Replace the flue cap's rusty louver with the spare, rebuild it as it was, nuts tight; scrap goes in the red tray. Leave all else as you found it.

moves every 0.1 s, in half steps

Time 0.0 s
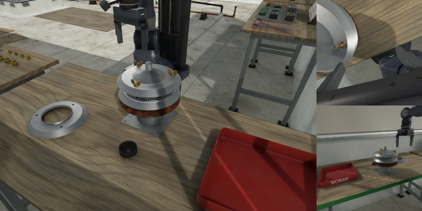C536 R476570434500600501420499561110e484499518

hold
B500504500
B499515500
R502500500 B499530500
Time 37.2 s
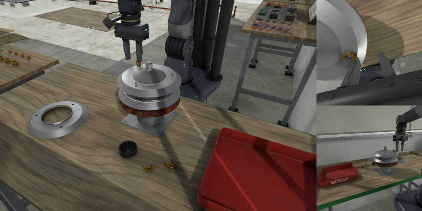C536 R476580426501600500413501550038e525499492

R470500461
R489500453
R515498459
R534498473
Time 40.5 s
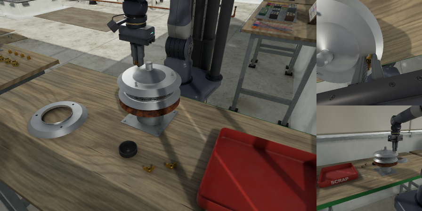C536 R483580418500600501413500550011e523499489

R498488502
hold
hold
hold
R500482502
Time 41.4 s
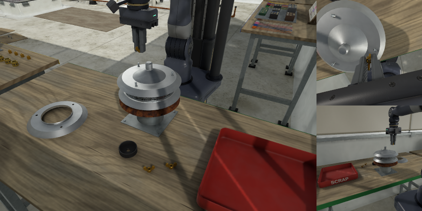C536 R486565413500600501415499553011e523499490

R558476408500520498500
R565506392500524500500
R565526392500524500500
R564540396500524498500
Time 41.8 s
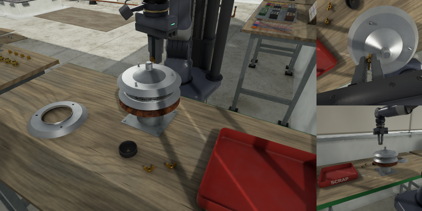C536 R500567390500600502426498567011e520501474

R564548396498524498500
R562558399498524500500
R559566403498522500500
R554578410498520498500
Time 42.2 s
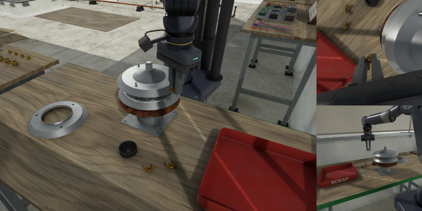C536 R513580369500600502438498579011e521508454

R550586419498518498500
R544600431498516500500
R536612442498514500500
R524620457498510498500
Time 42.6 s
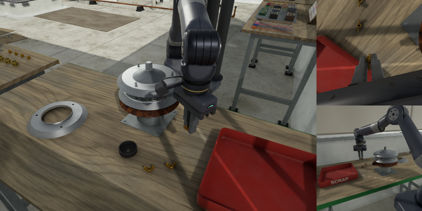C536 R522602355500600502448498585011e524518437

R517618470498506498500
R509606484500504500500
R503582493
R500554500
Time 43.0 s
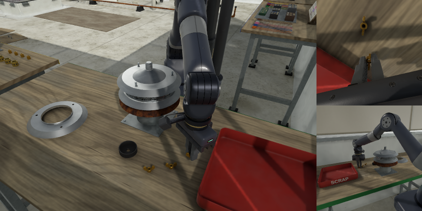C536 R524623351500600502450498586011e525527427

R500534502
R500514502
R498504502
hold
hold
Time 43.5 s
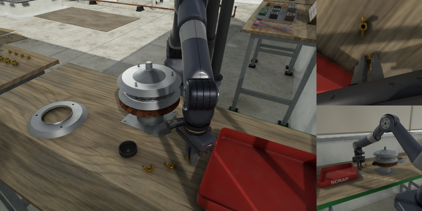C536 R524626351500600501450499586011e525528426

R498500502
R498498502500500500516
hold
hold
hold
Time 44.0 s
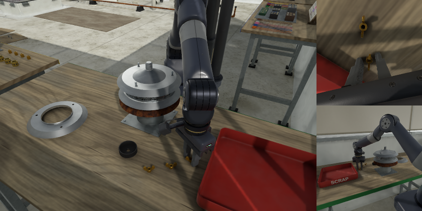C536 R524626351500600501450499586027e525528426

R500494502
R500480502
R498458502
R497426507
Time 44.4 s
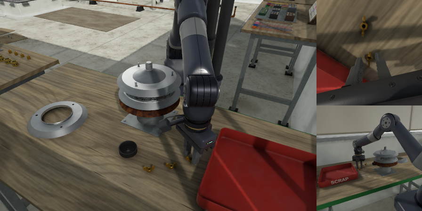C536 R524622351500600501450499586027e525527427

R496394509500498500500
R491378518500494500500
R483378530500490500511
R474378544500486500500
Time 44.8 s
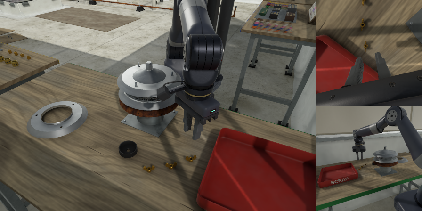C536 R522598354500600501446499584031e524519436

R466384555500480500500
R458402571500474500500
R450414583500470500500
R444430592502468500500
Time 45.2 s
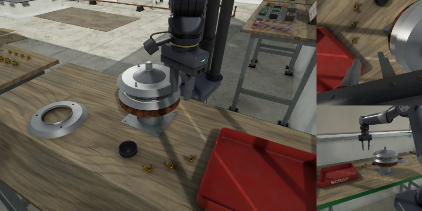C536 R513576368500600500432500573038e521509453

R438442601502464500500
R434454606500462500500
R436466604500462500500
R441484597502464500500
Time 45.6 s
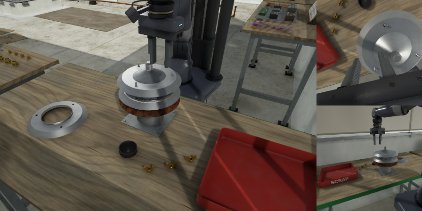C536 R500565390501600500414500551038e520502473

R448506581502470502500
R467534551500482502500
R486552523500492500500
R495548505
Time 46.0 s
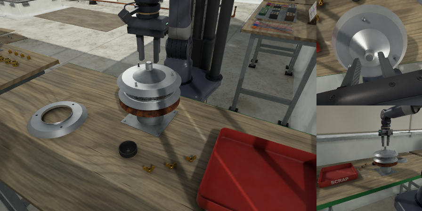C536 R492571402501600500407500538038e521500481

R498534502500500500462
R498518502
hold
R500500500
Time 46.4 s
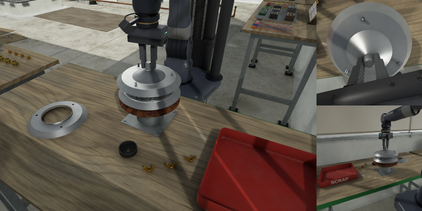C536 R492576402501600500407500538022e521500480

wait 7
R498500500
hold
hold
hold
R500484500
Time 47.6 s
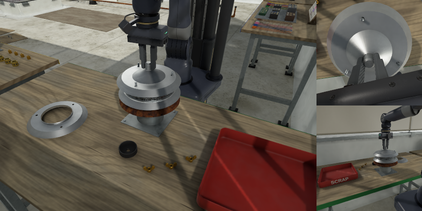C536 R492575402501600501407500538021e520500480

R500466500
R500444502
R497432507
R481436520
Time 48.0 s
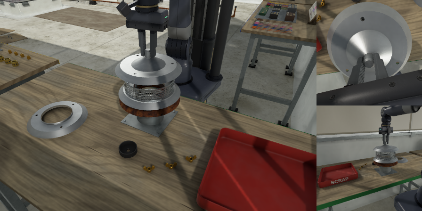C536 R492563403501600500407500538021e521500482

R460450538
R438464560
R419472578
R410482586
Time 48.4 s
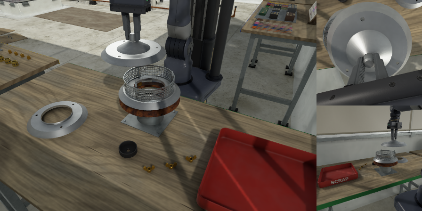C536 R477556416501600500407501538021e522500487

R408490586
R412508584502500502500
R414528583
R424558573
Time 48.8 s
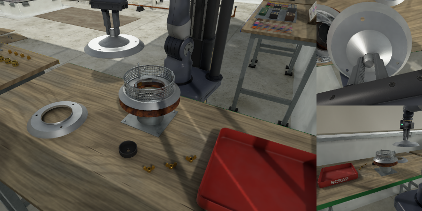C536 R459560434501600500407501538021e522500490

R436584561
R450604546
R464612533
R474620523
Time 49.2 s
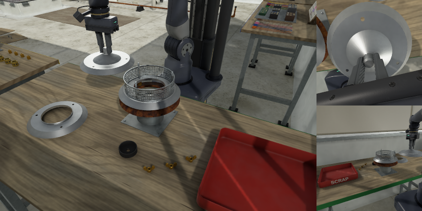C536 R449582443501600501407501538021e518500488

R483624515
R489624508
R495616505
R498588502
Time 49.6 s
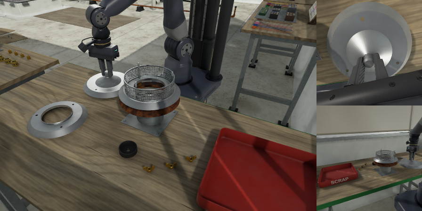C536 R447608445501600501407501538021e508502482

R500562502
R500542500
R500528502
R500512502
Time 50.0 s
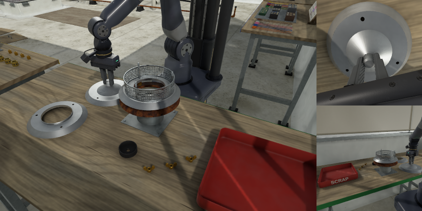C536 R447616445501600501407501538021e503503479

hold
hold
R500506502500500500517
hold
hold
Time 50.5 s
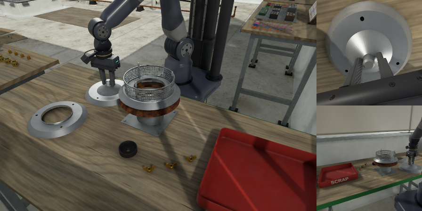C536 R447617445501600501407501538037e502503479

R502500500
hold
hold
R500490502
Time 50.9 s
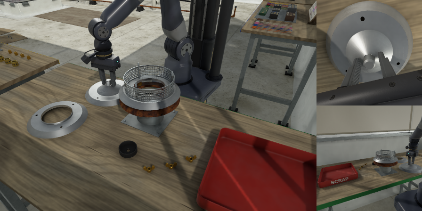C536 R447617445501600501407501538038e502503479

R500472502
R504444497500496500500
R513414493500488500500
R530396484500468500476
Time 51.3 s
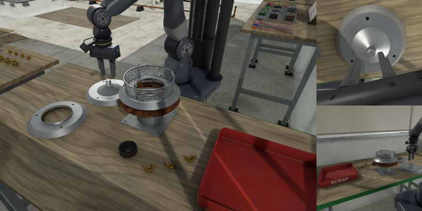C536 R449602444501600501405500531038e509501482

R551396470500446500500
R567404457500426500500
R579414453500414498500
R582426450500410498500
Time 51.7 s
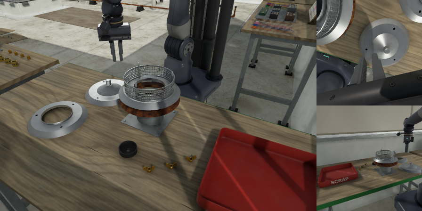C536 R464582435500600501403501476014e522500489

R584434448500410498500
R586442447500408498500
R586450447500406498500
R584470448500408498500
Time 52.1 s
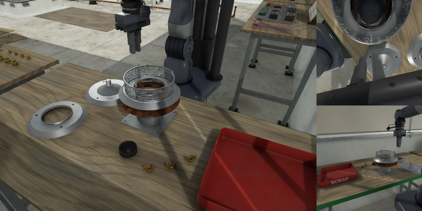C536 R482570423500600501441501419014e526499494

R578494451500412498500
R564532460500428498500
R542572472500454498500
R521594484498476498500
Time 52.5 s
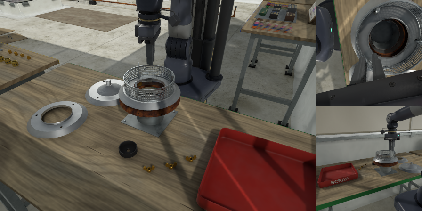C536 R494580416500600502482502402014e525499492

R507592495
R500570500500498500500
R498546500
R500524500500500500486
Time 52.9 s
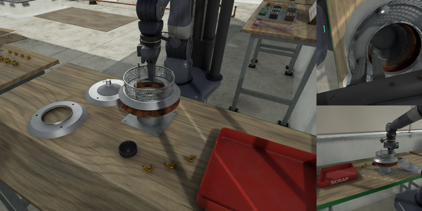C536 R494593415500600502484502401014e523500487

R500510502
hold
hold
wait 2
R498486500
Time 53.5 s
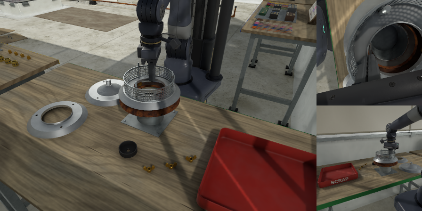C536 R494594415500600502484502401002e523500486

R498468500
R500444500498500500500
R500426502
R500420502
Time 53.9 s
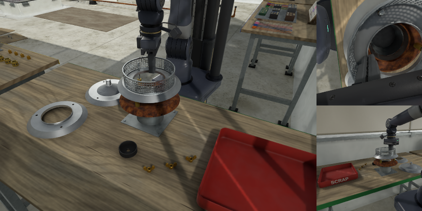C536 R494583415500600502484502401002e524499490

R498420502
R498422502
R498422498
R485432486
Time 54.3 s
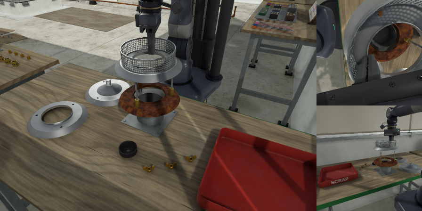C536 R494567415500600501484501401002e525499493

R468450471
R443472446
R425492427
R413510417
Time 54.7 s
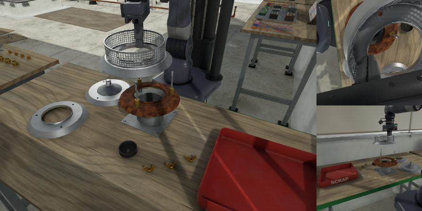C536 R483560404501600502484502401002e519500480

R413518415
R413524415
R415528418
R416536420
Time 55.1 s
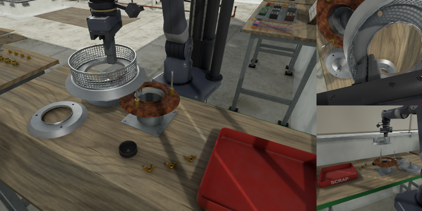C536 R465565386501600502484502401002e506508459

R418544420
R423554425
R430564432
R436580439
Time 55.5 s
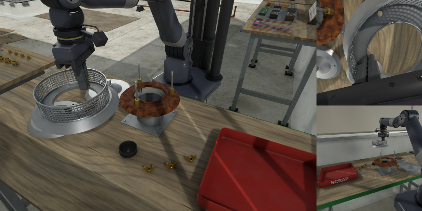C536 R448577370501600502484502401002e493523441

R445594447
R458604459
R470608471
R481614483
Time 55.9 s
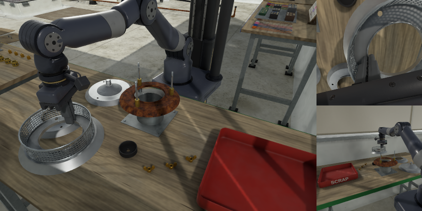C536 R438600360501600502484502401002e484537430

R490608492
R497582496
R500558500
R502538502
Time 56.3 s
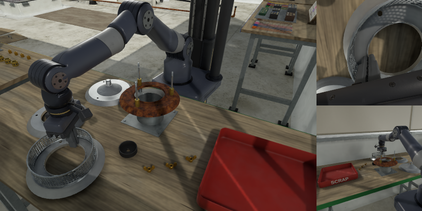C536 R437619359501600502484502401002e482543428

R500524502
R500510502
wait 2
R500498502
R500496502
